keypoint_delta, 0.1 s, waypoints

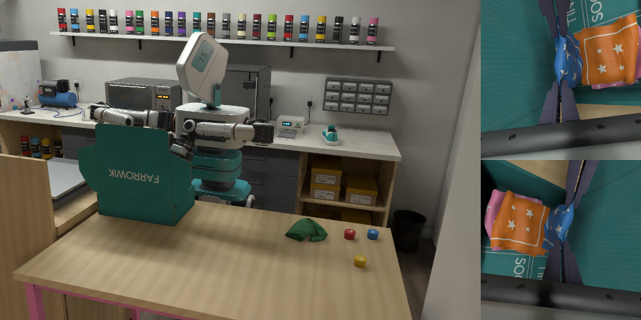R -364 597 1478, 28 80 -53, -23 -48 -85, 4. L -267 603 1435, -33 85 -41, 23 49 84, 4. Base. Camera 747, 1 32 95, 100 -4 0

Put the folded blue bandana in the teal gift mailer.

R507528520503503507504510513 L509531524497496494499500502 B500500500
